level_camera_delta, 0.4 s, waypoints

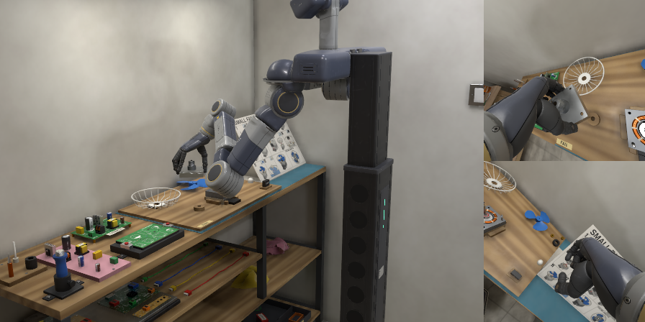R 88 435 2170, 0 100 0, -94 0 35, 16, tips 17 25 106, 17 69 108, 6 44 74, -10 40 66, -21 39 59. L -183 487 1828, 0 100 0, 100 0 3, 75, tips 15 -3 125, 21 -93 126, 5 -94 125, -12 -94 122, -28 -90 109. Base. Camera 1476, 0 24 97, 100 2 0

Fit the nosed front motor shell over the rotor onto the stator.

R500500500500500500499t500500500i501501500m500500500r500500500l501500500 L551481567501534501485t503450489i500528499m500517498r500508500l500498500 B500500500
